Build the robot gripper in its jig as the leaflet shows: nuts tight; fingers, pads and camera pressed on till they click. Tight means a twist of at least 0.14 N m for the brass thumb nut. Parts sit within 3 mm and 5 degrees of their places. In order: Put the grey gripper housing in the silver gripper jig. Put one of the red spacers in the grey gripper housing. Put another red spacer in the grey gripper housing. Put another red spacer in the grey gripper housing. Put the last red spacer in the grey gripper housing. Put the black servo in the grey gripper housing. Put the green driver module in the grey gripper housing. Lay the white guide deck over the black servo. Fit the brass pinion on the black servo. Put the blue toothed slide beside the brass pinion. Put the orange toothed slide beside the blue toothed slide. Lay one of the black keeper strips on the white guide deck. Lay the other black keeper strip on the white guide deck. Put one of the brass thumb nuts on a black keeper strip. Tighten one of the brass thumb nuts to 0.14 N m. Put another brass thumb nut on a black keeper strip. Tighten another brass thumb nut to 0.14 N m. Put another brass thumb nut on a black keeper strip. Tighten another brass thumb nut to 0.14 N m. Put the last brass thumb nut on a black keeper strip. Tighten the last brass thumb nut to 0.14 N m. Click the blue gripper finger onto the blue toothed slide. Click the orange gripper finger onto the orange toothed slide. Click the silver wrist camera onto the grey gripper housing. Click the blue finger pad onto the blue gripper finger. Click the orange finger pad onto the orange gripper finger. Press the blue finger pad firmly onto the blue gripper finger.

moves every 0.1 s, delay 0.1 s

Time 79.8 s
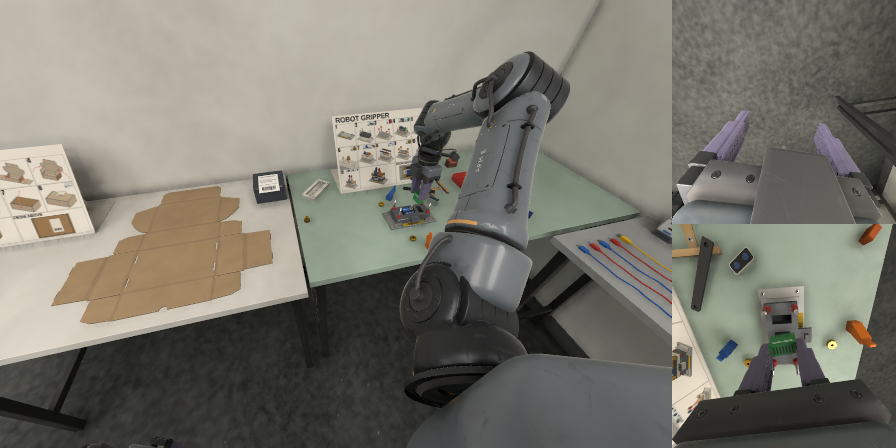C543 R572636427499600499532500405035e570534355 L420670250500600500510500599094e483643192 E416544

R502516501
R500507500
R500501500
hold
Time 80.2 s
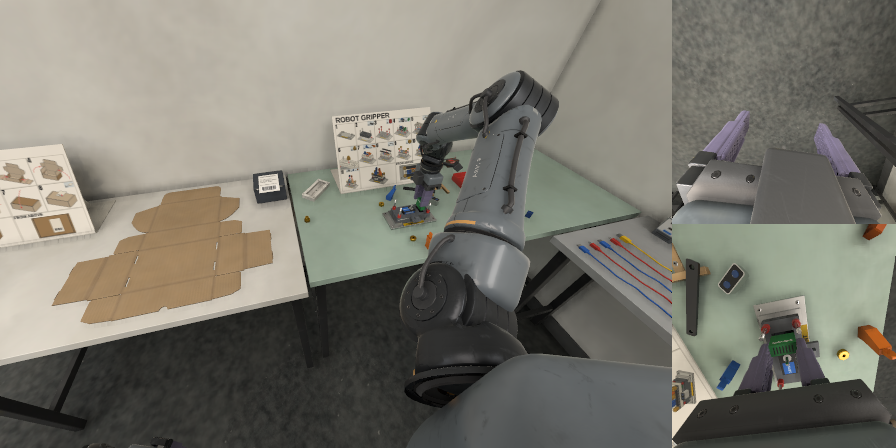C543 R575643428500600500524500403035e571539357 L420670250500600500510500599094e483643192 E416544

hold
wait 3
R500501500
R500502500
R500504500
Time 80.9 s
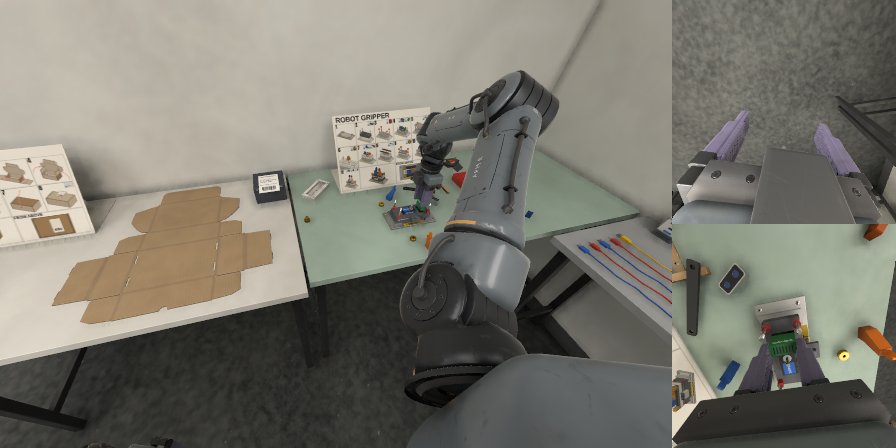C543 R575644428500600500524500403035e571538357 L420670250500600500510500599094e483643192 E416544

R500505500
R500505500
R500505500
R500506500
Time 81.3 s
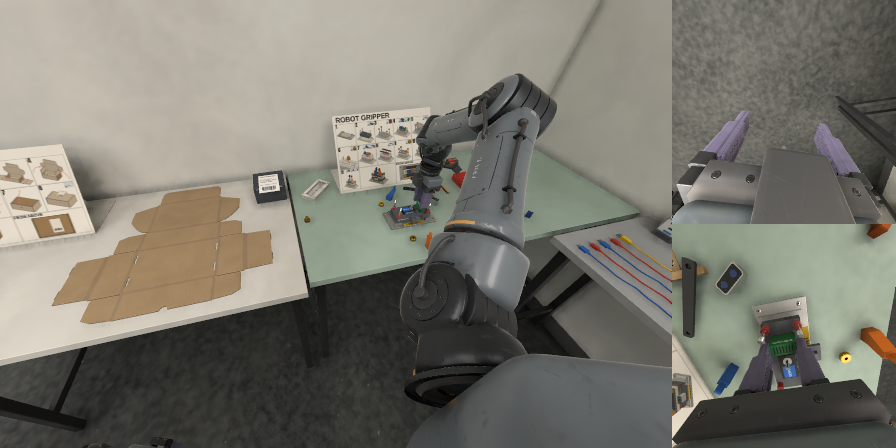C543 R575646428500600500524500403035e571540357 L420670250500600500510500599094e483643192 E416544

R500506500
R500505500
R500505500
R500505500
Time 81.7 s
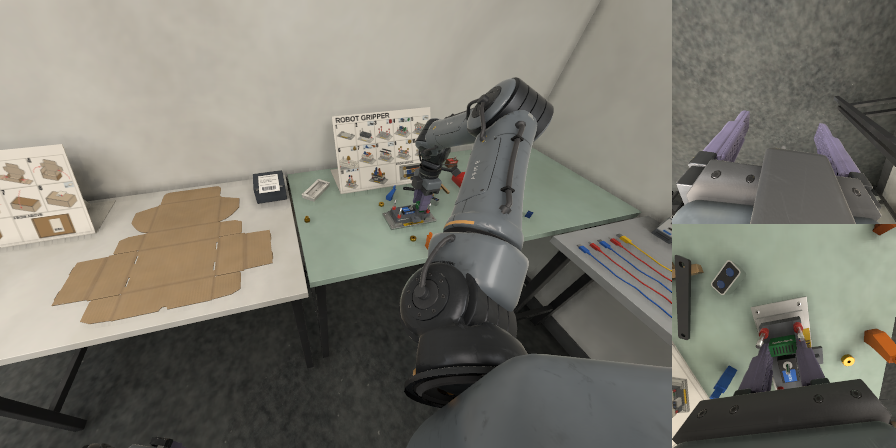C543 R575648428500600500524500403035e571541358 L420670250500600500510500599094e483643192 E416544

R500505500
R500505500
R500506500
R500505500
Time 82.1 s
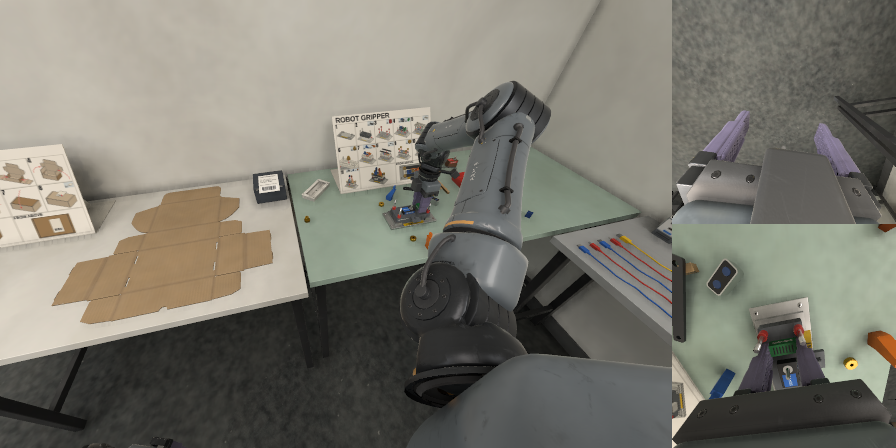C543 R575651428500600500524500403035e572543358 L420670250500600500510500599094e483643192 E416544

hold
hold
R500501500500500500510
R500501500500500500509
hold
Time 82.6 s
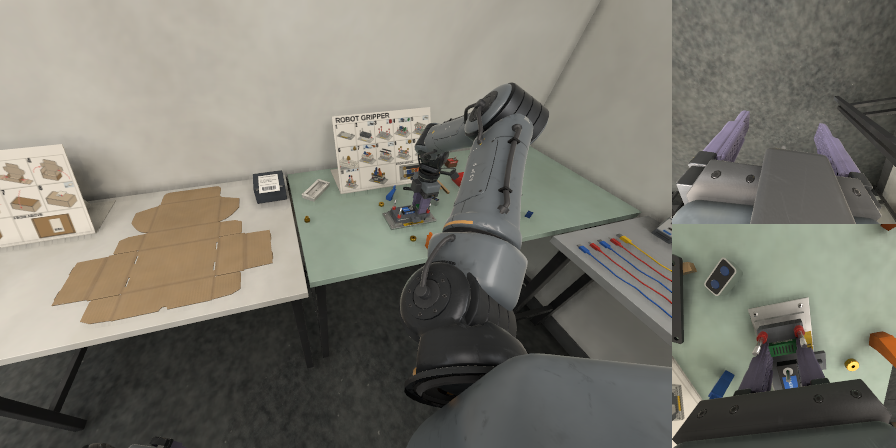C543 R575651428500600500524500403035e571543359 L420670250500600500510500599094e483643192 E416544

hold
R500495500
R500484500
R500475500
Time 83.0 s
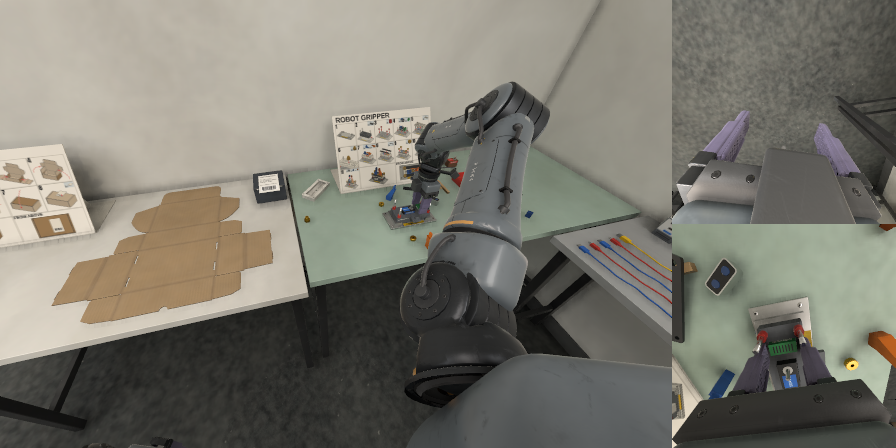C543 R575650428500600500524500403044e571543359 L420670250500600500510500599094e483643192 E416544

R500468500
R500468500
R500476500
R500486500
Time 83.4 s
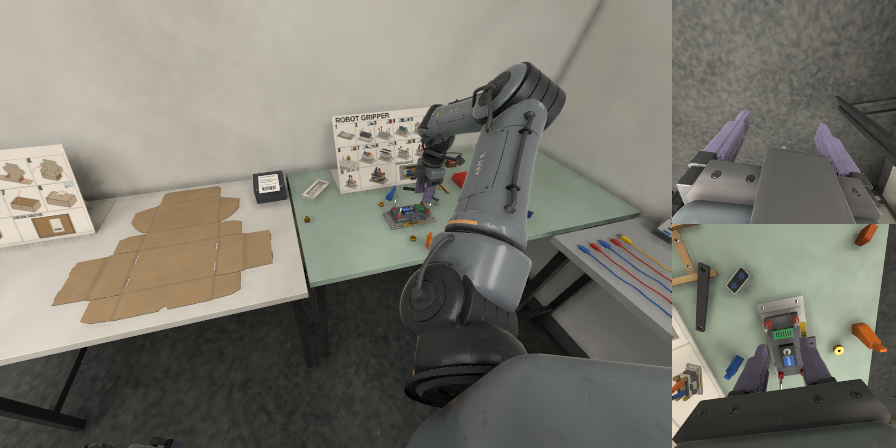C543 R575637428500600500524500403044e571535355 L420670250500600500510500599094e483643192 E416544

R500493500
hold
hold
hold
B508497500
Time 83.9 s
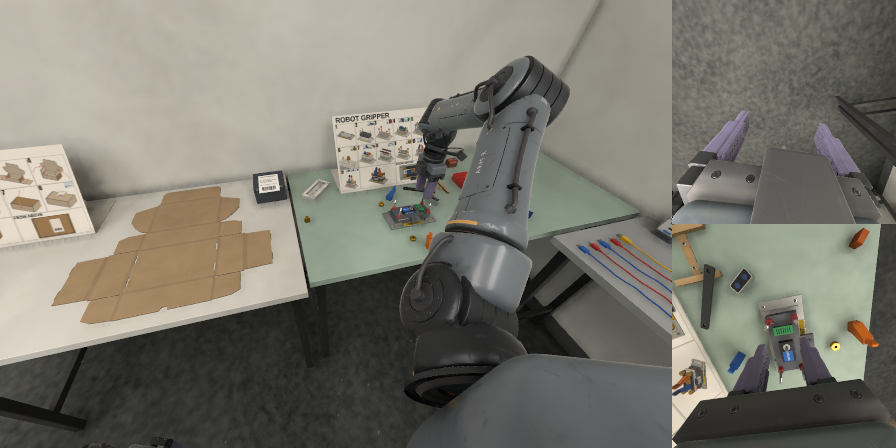C543 R575634428500600500524500403044e570533354 L420670250500600500510500599094e483643192 E416544

B521491500
B534484500
B542481500
B543481500
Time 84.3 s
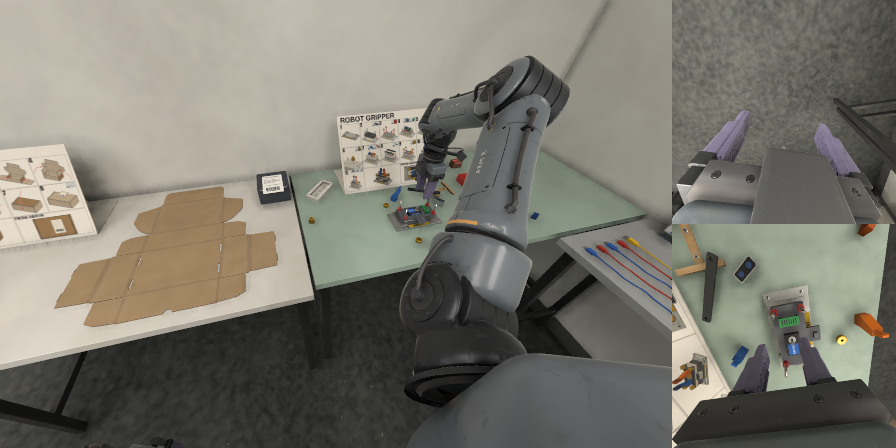C544 R574634429500600500524500403044e569533356 L419671251500600500510500599094e481643194 E416544

B535485500
B521491500
hold
hold
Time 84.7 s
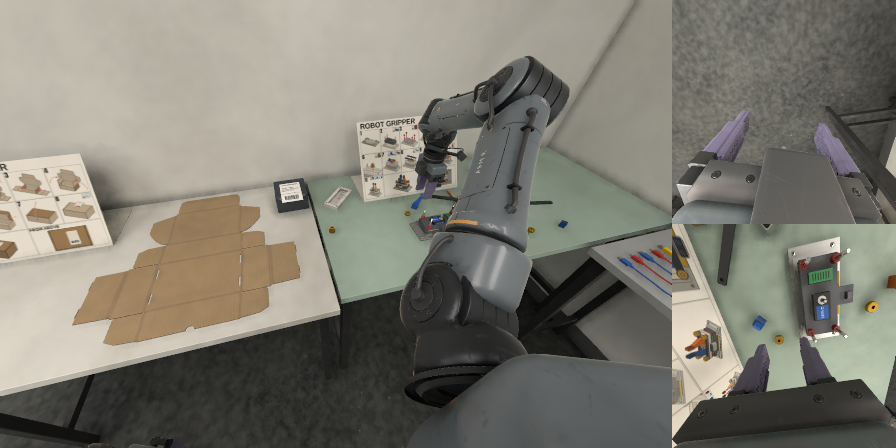C544 R573639427500600500523500403044e569538352 L415675250500600500511500599094e479647191 E416544

hold
hold
hold
hold
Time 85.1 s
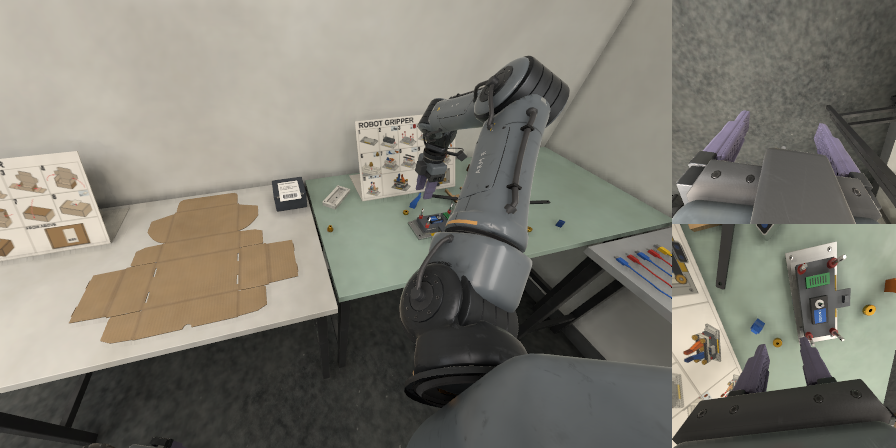C544 R574639426500600500523500403044e568538352 L417675249500600500511500599094e479647191 E416544

hold
R493497502500489500484
R484495505500475500500
R475499507500462500500
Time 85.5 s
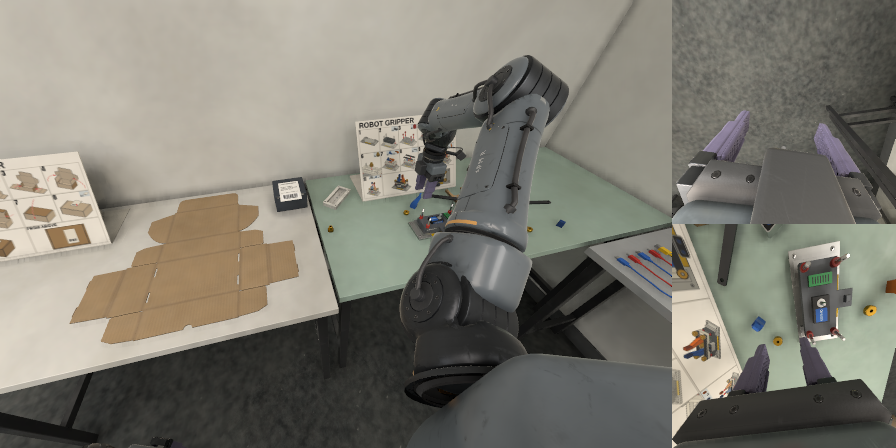C544 R573638426500600500530500405044e567537353 L417675249500600500511500599094e479647191 E416544

R469504508500453500500
R467506509500449500500
R467507509500447500500
R467508509500447500500
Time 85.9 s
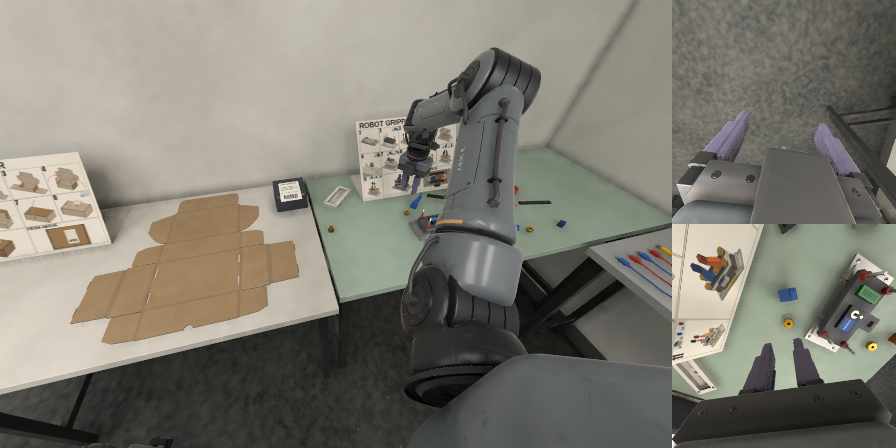C544 R560639430500600500584500445028e557536356 L417675249500600500511500599094e479647191 E416544

R467508510500448500500
R467508510500448501500
R466507509500447501500
R467508509500447500500
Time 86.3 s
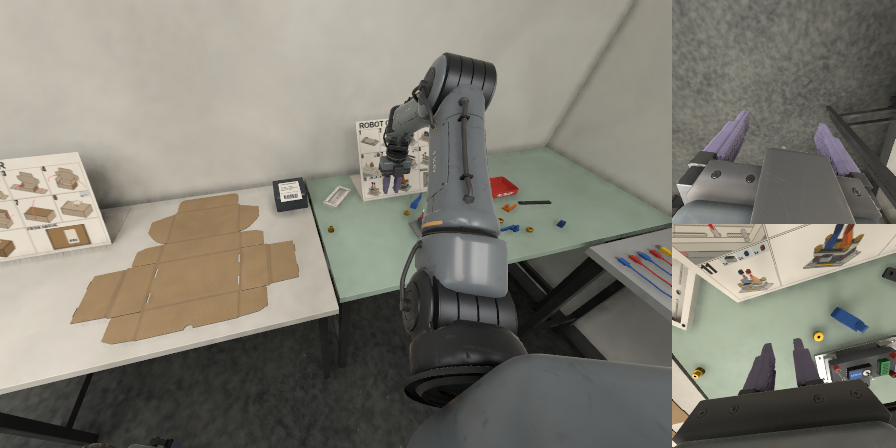C544 R545643435500600500597500524028e544537360 L417675249500600500511500599094e479647191 E416544

R467508510501448500500
R466508509500448501500
R467508509500447501500
R467508510500448500500
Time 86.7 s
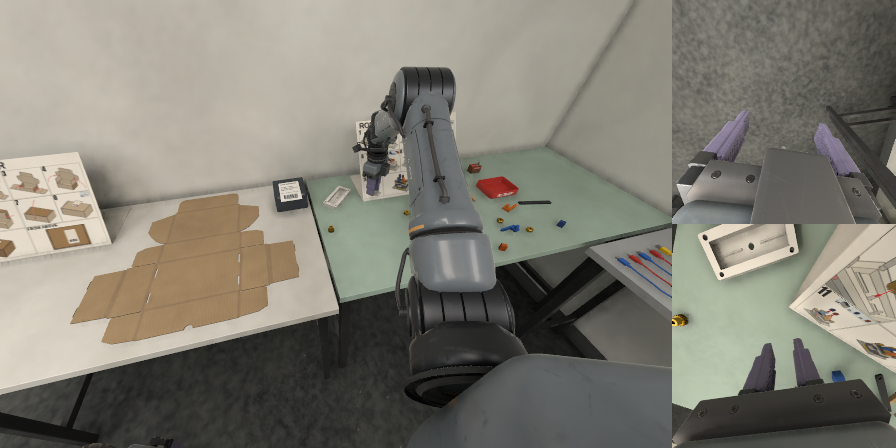C544 R530646439500600500548500588028e532542363 L417675249500600500511500599094e479647191 E416544

R467508510500448500500
R467508509500447501500
R467508509500448501500
R469509508500452500500
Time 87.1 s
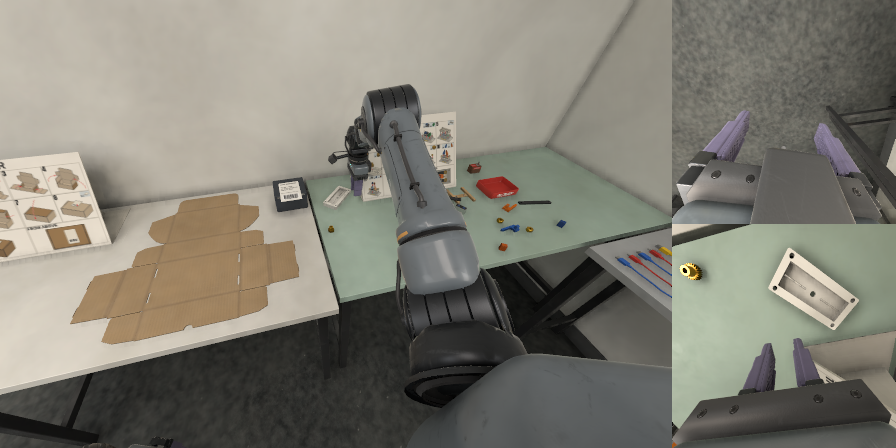C544 R516650443500600499468501595028e521550365 L417675249500600500511500599094e479647191 E416544

R472510508500456500500
R480511506500468501500
R489511503500481501500
R494506502501491501500
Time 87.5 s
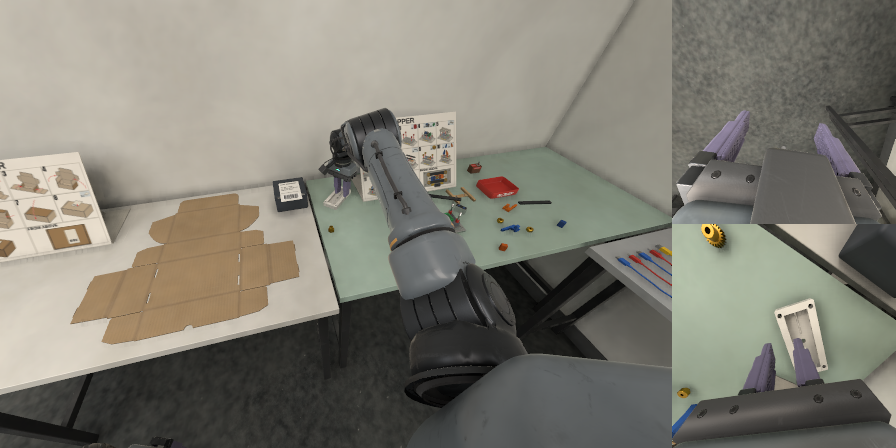C544 R504654446501600499417501556028e516562367 L416675249500600500511500599094e479647191 E416544

R498502501
R499500500500500500500
hold
hold
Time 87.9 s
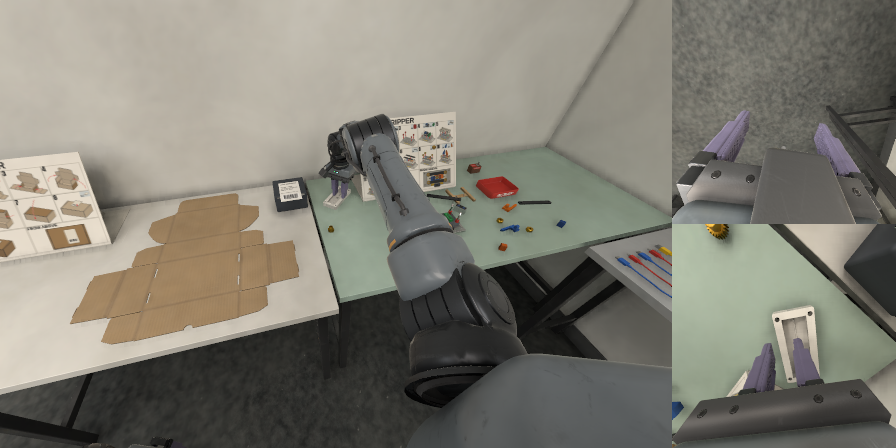C544 R502656447500600500413500549028e515564368 L417675249500600500511500599094e479647191 E416544

R501508500
R501516499
R502517498
R501514499
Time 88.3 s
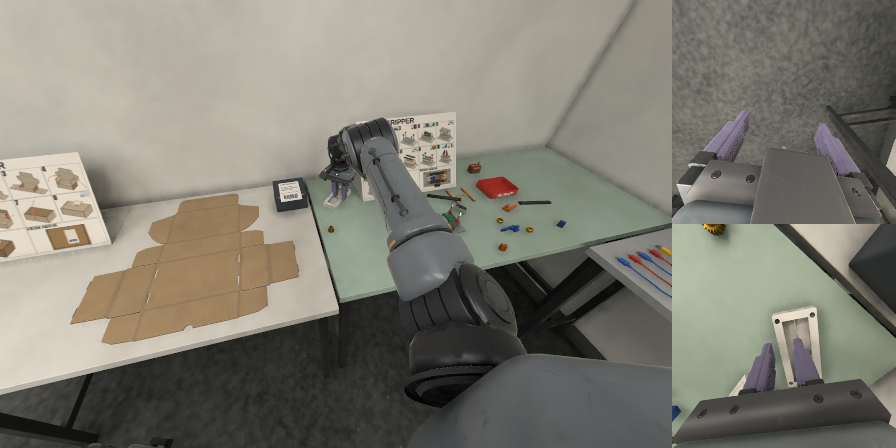C544 R502660447500600499413500549028e516566368 L417675249500600500511500599094e479647191 E416544

R500508500
R500503500
hold
hold
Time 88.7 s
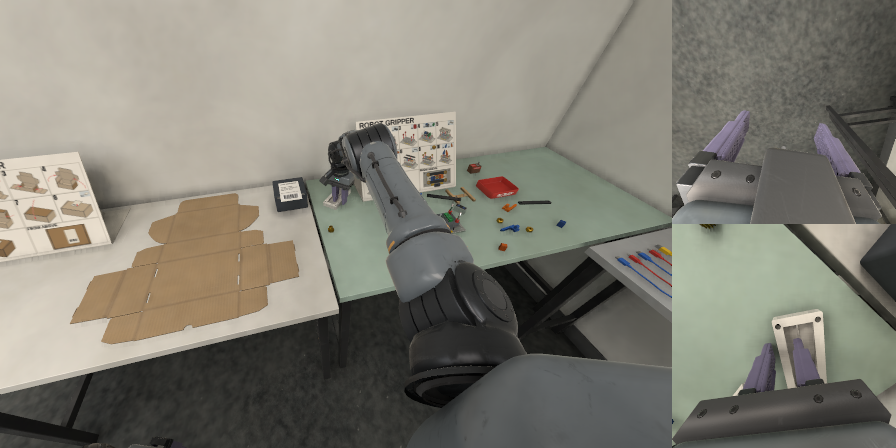C544 R503664446500600500413500549028e515568368 L417675249500600500511500599094e479647191 E416544

hold
R500500500500500500472
hold
hold
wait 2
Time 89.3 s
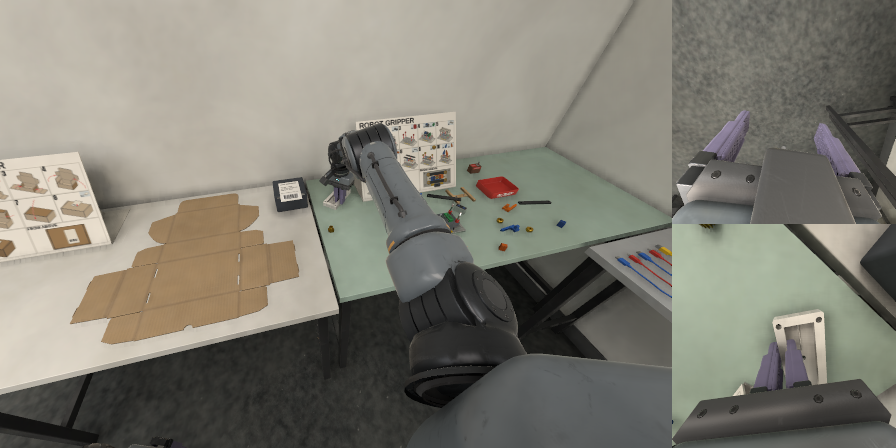C544 R503664446500600500413500549011e515568368 L417675249500600500511500599094e479647191 E416544

hold
R500493500
R500481500
R500469501
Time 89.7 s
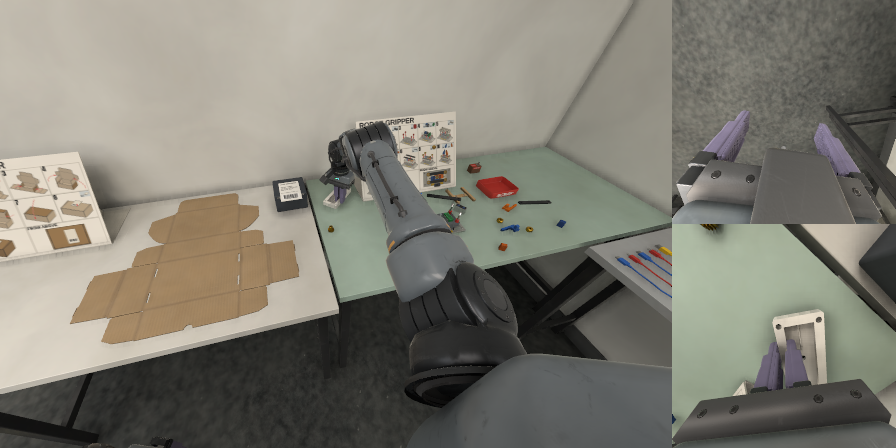C544 R503661446500600500413500549011e515567368 L417675249500600500511500599094e479647191 E416544

R500460501
R500457500
R500456500
R500457500
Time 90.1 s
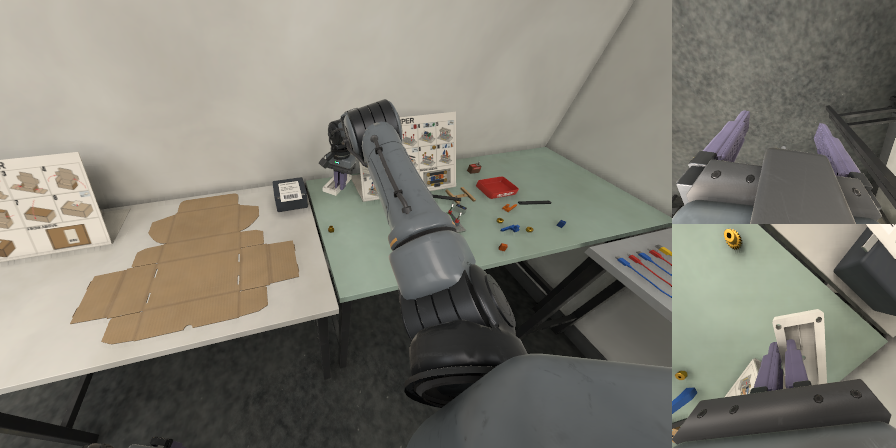C544 R503644446500600500413500549011e515556366 L417675249500600500511500599094e479647191 E416544

R501457500
R510459495500503500500
R525465488500507500500
R537476481500510500500
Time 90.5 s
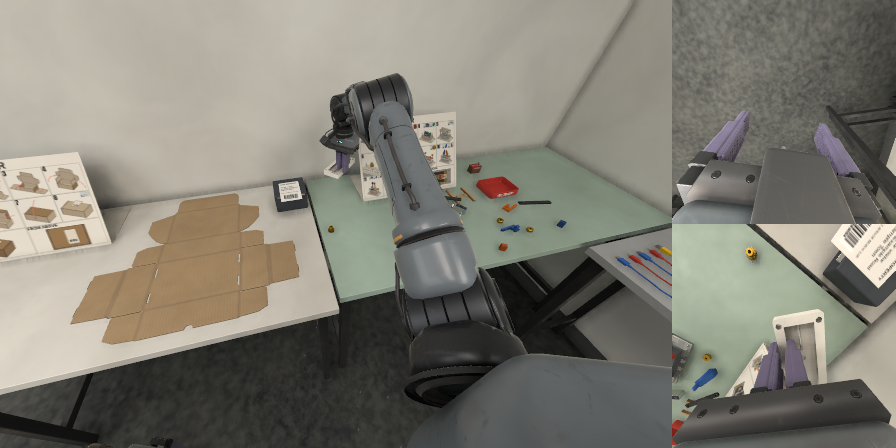C544 R506625445500600500415500552011e517545363 L417675249500600500511500599094e479647191 E416544

R544488478500512500500e510466483
R547499477499513500500e511473485
R547508476499514500500
R546512477500514499500
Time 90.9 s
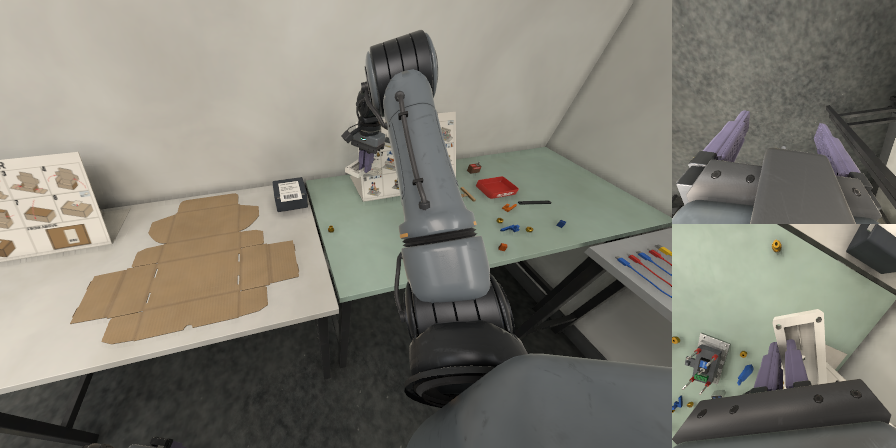C544 R526621435499600500426500568011e522530355 L417675249500600500511500599094e479647191 E416544

R546513477500513499500
R546513477500513500500
R547513477500513500500
R547513477500513500500
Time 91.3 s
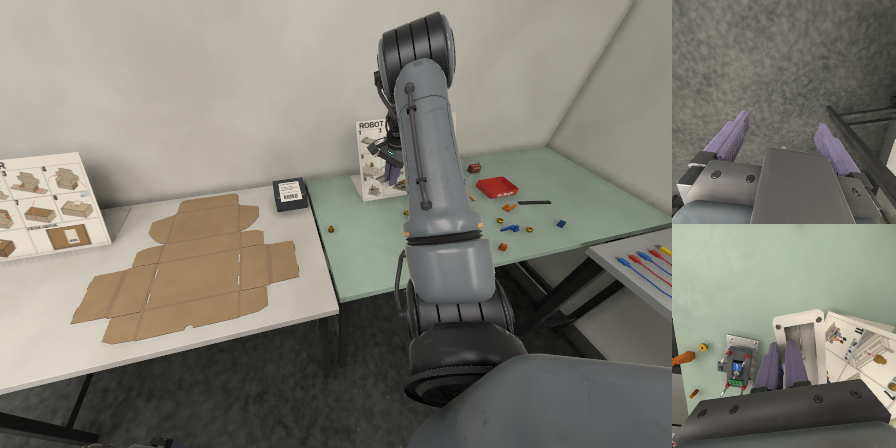C544 R547628424499600500442500581011e526525352 L417675249500600500511500599094e479647191 E416544

R547513477500513500500
R547513477499514499500
R546513477499514499500
R544512478500512500500
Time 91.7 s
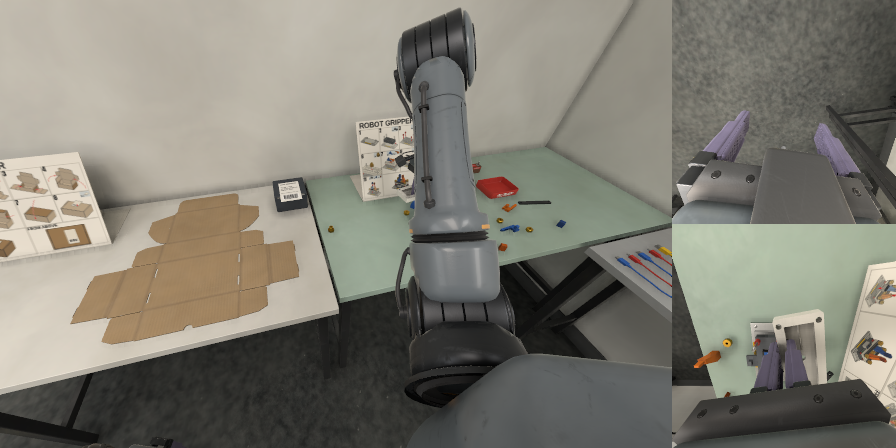C544 R567634413500600499460501592011e533525352 L417675249500600500511500599094e479647191 E416544

R542512479500511500500
R533513484500509500500
R519513491500506500500
R509510496500503499500
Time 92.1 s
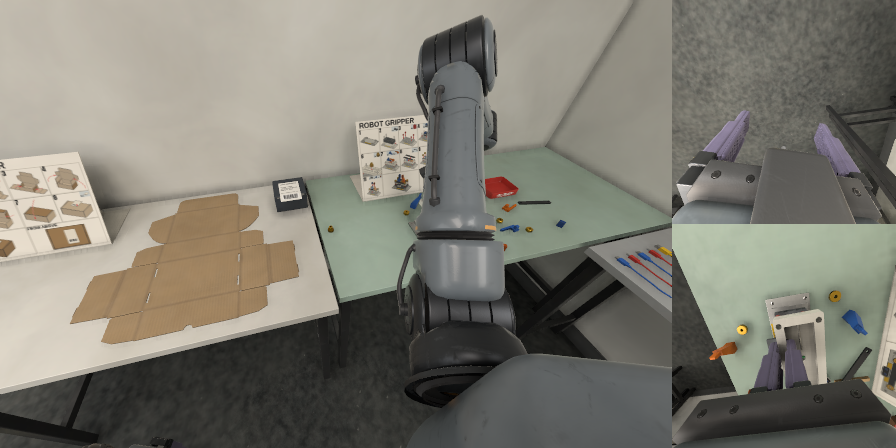C544 R584640405499600499475500597011e541527353 L417675249500600500511500599094e479647191 E416544

R503504499
hold
hold
R500500500
hold
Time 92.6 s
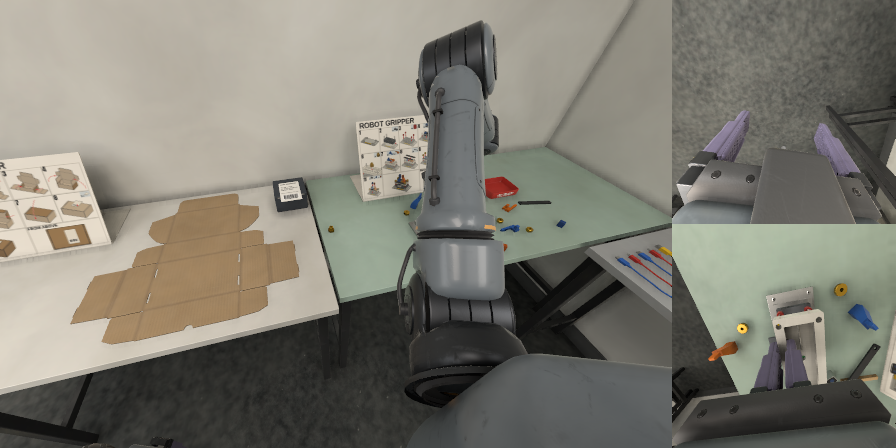C544 R585642404500600499477501597011e542528354 L417675249500600500511500599094e479647191 E416544

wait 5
R500500500
R501502500
R501504500
R500505501
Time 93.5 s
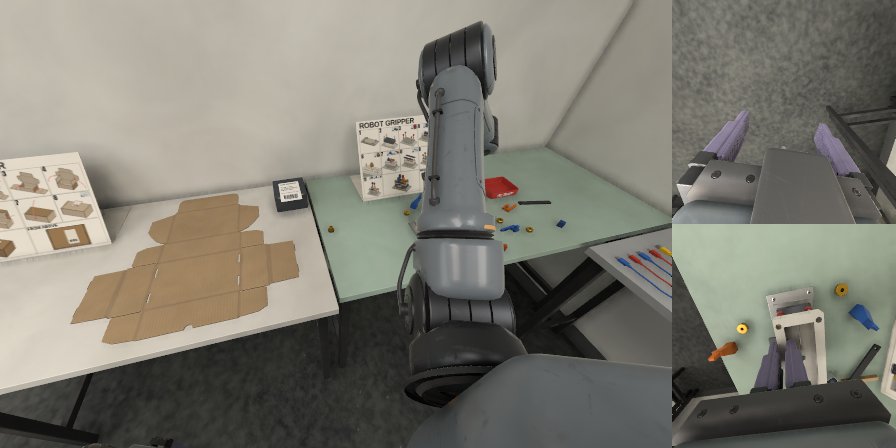C544 R585642404500600499477501597011e542528354 L417675249500600500511500599094e479647191 E416544

R500505501
R500505500
R500505500501500500500
R500505500
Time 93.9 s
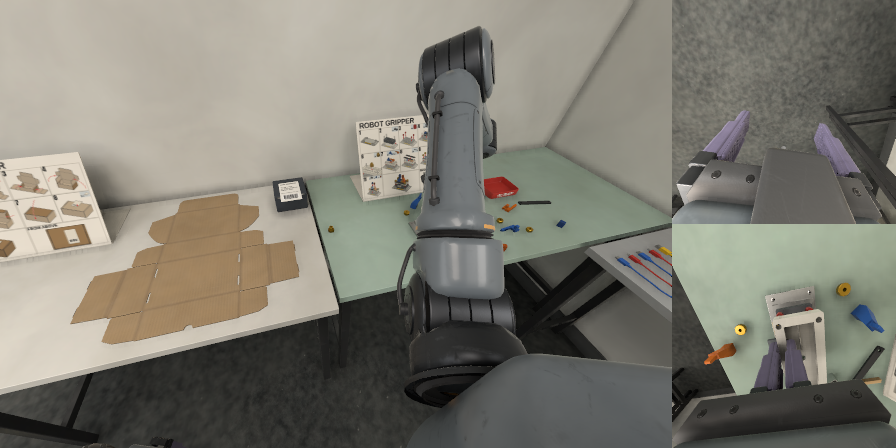C544 R585644404500600499477501597011e543530355 L417675249500600500511500599094e479647191 E416544

R500504500
R500504500
R500505500
R500505500
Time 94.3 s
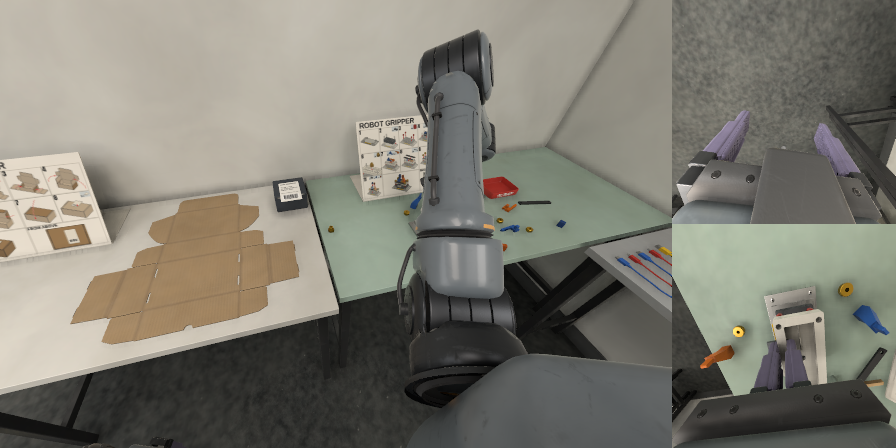C544 R585647404500600500477500597011e543531356 L417675249500600500511500599094e479647191 E416544

R500505500
R500505501
R500505501
R500504500
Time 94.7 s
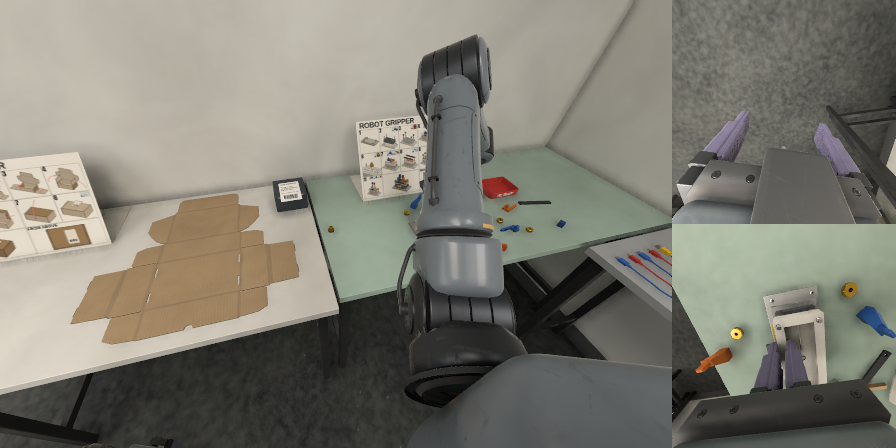C544 R585649404500600500477500597011e543532357 L417675249500600500511500599094e479647191 E416544

R500505500
R500505500
R500504500
hold
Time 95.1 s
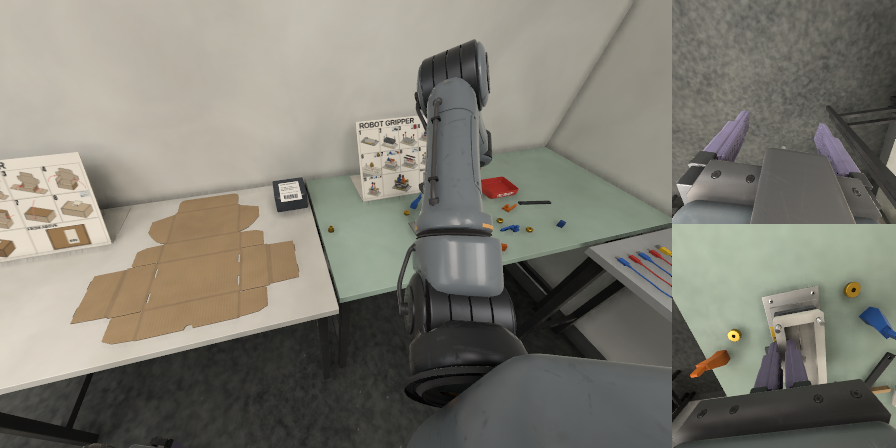C544 R585651404500600500477500597011e544534358 L417675249500600500511500599094e479647191 E416544

R500500500
hold
hold
R500500500500500500510
R500500500500500500509
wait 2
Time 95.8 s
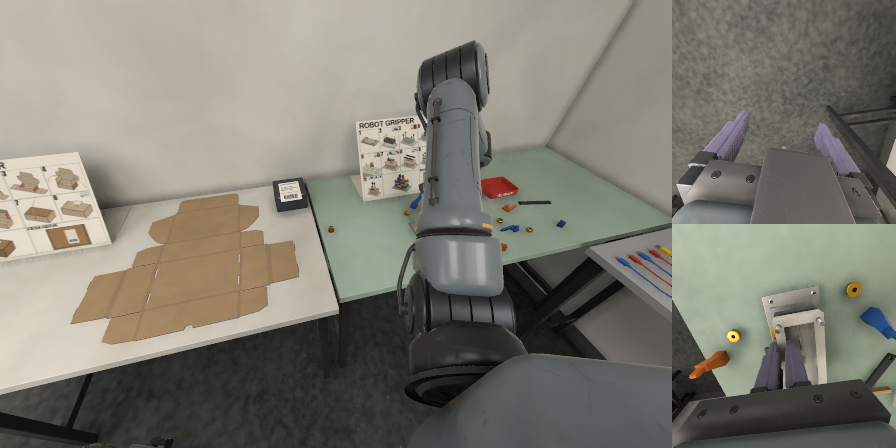C544 R585652404500600500477500597011e544534358 L417675249500600500511500599094e479647191 E416544

hold
hold
R500493500
R499480500500501500500
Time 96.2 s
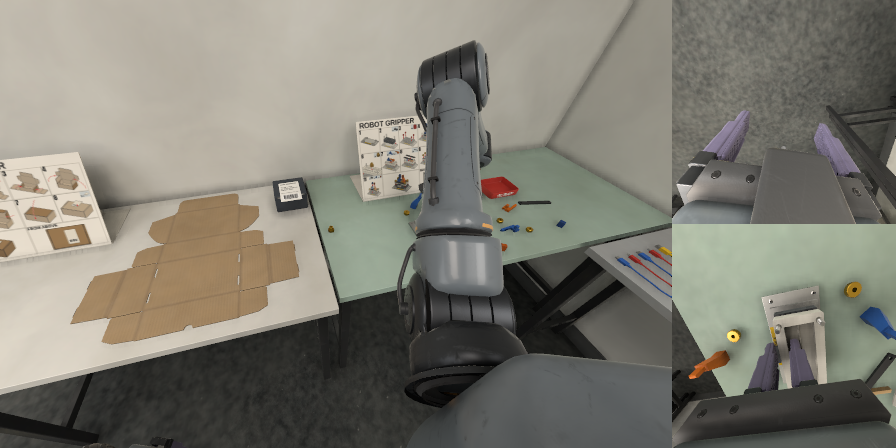C544 R585652404500600500477500597020e544534358 L417675249500600500511500599094e479647191 E416544

R491472500500508500500
R478471501500520500500
R463480501499533500500
R452494501500543500500
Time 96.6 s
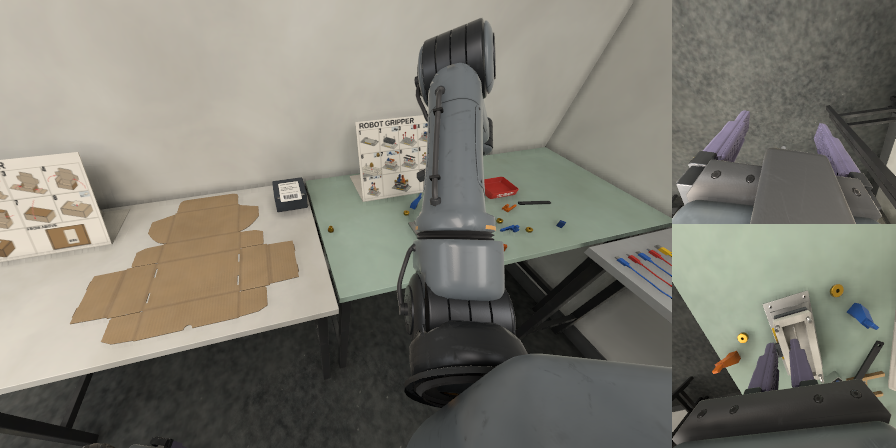C544 R580641405500600500492500600020e541526353 L417675249500600500511500599094e479647191 E416544

R447503501500547500500
R446506501500549500500
R446506502500550500500
R446507502500549500500
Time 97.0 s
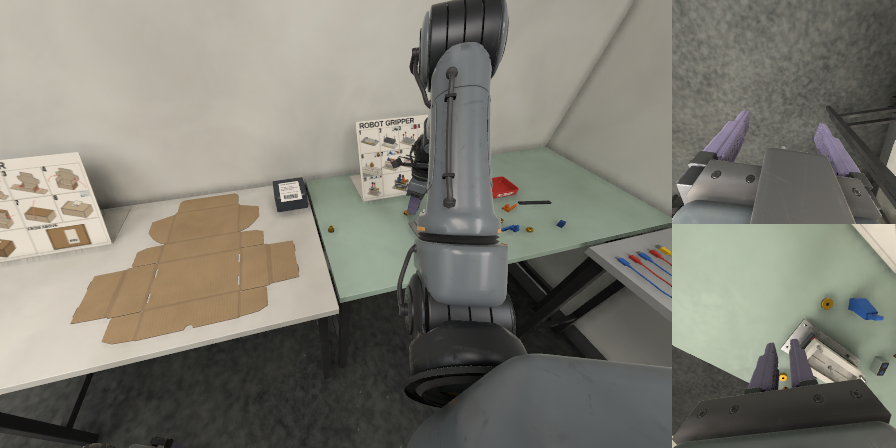C544 R558641405500600500558500581020e538519347 L417675249500600500511500599094e479647191 E416544

R446507502500549500500
R446507501500549500500
R446506501500549500500
R446507502500550500500
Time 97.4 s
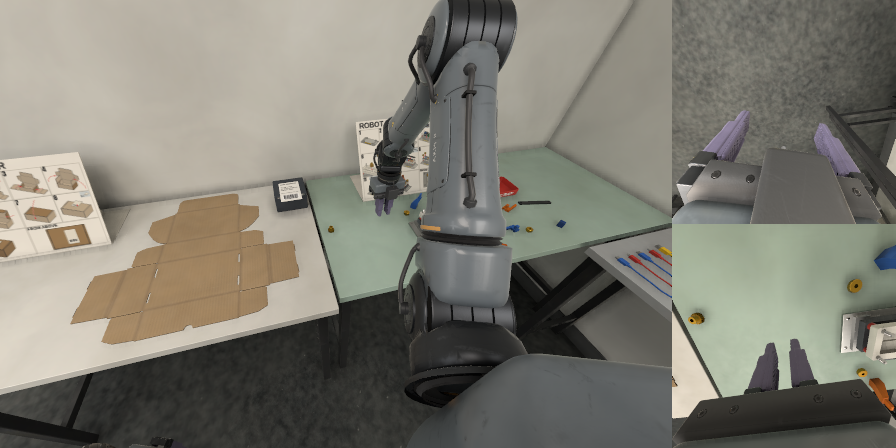C544 R534644406500600500598500518020e538520348 L417675249500600500511500599094e479647191 E416544

R446507502500550500500
R446507502501549500500
R449509501501546500500
R455513501500541500500
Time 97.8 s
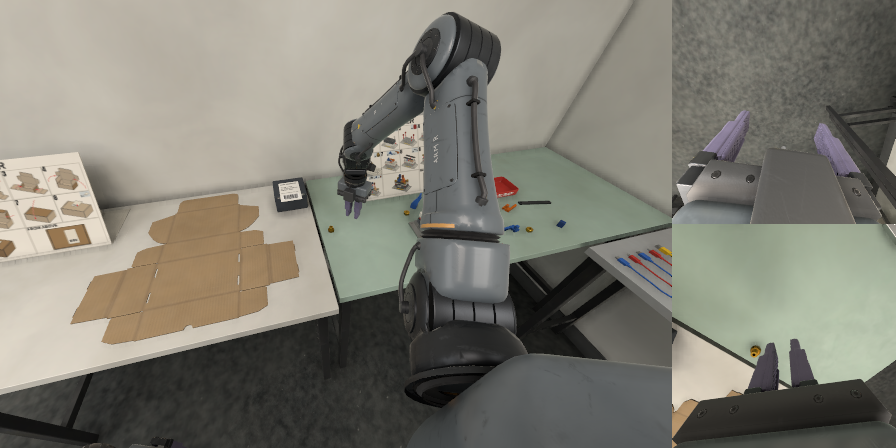C544 R509647407500600500584500445020e538527354 L417675249500600500511500599094e479647191 E416544

R467516501500531500500
R482518500500517500500e492518510
R493514500500507500500e495510505
hold
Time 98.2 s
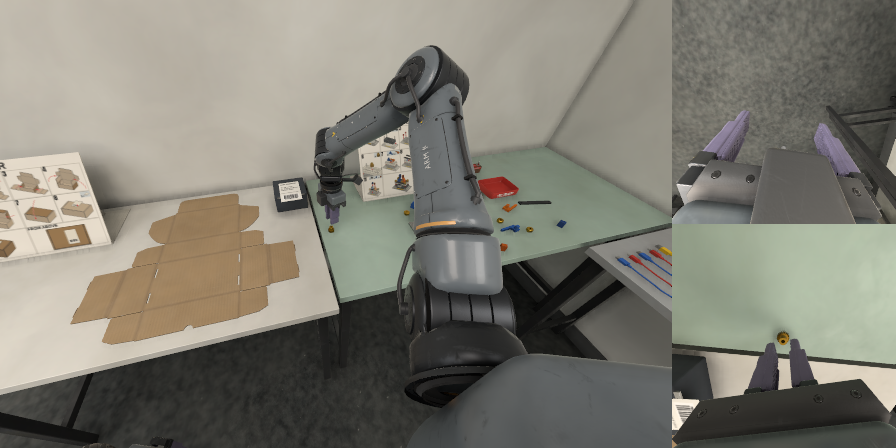C544 R494653408501600500549500413020e535537360 L417675249500600500511500599094e479648191 E416544

R500501500
hold
hold
R500500500
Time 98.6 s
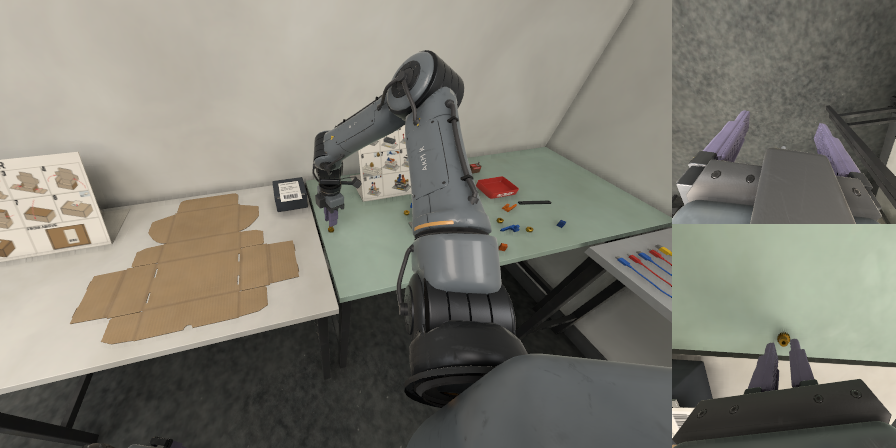C544 R494655407500600500548500412020e534538361 L417675249500600500511500599094e479647191 E416544

hold
hold
R500500500500500500510
hold
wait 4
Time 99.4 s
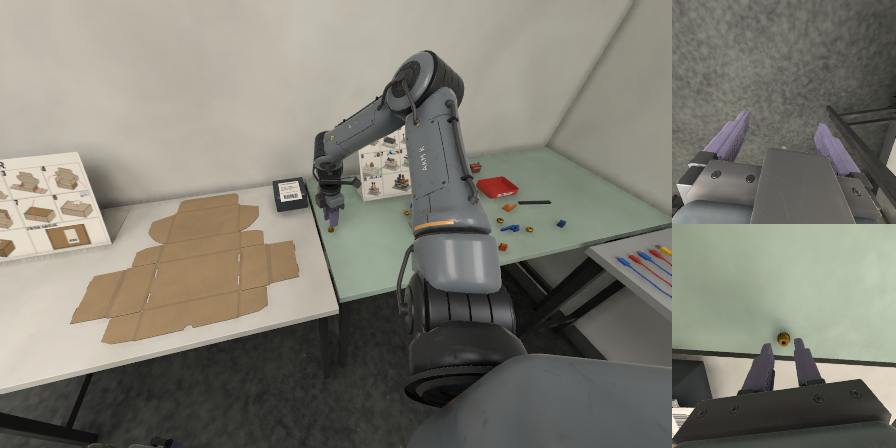C544 R494655408500600500548500412030e534538361 L417675249500600500511500599094e479647191 E416544

R500504500
R500512500
R499517500
R499516500
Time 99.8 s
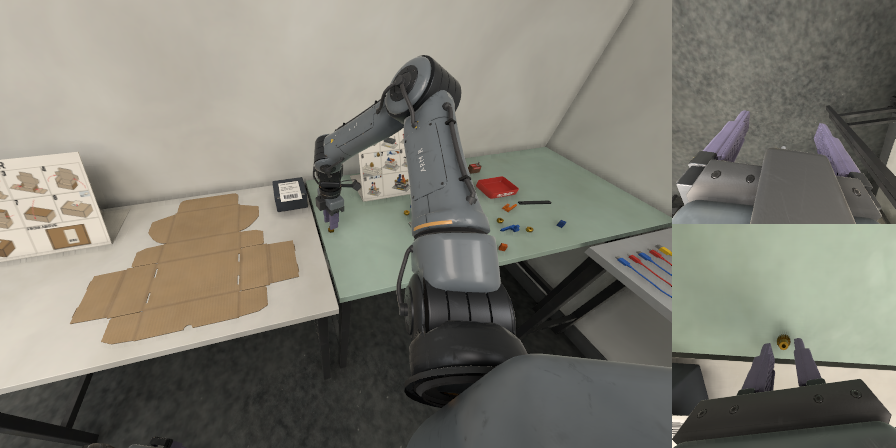C544 R494658408500600500548500412030e534539362 L417675249500600500511500599094e479647191 E416544

R500511500
R501505500
hold
R500500500
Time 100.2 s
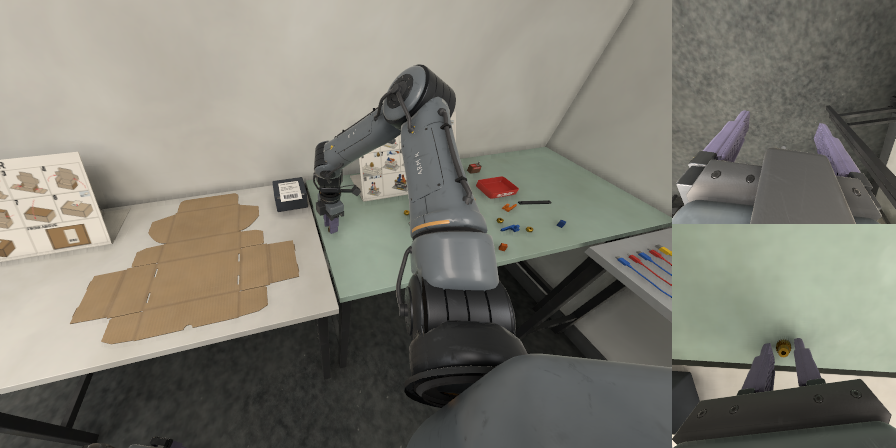C544 R494662407500600500548500412030e533543363 L417675249500600500511500599094e479647191 E416544

hold
hold
R500500500500500500470
hold
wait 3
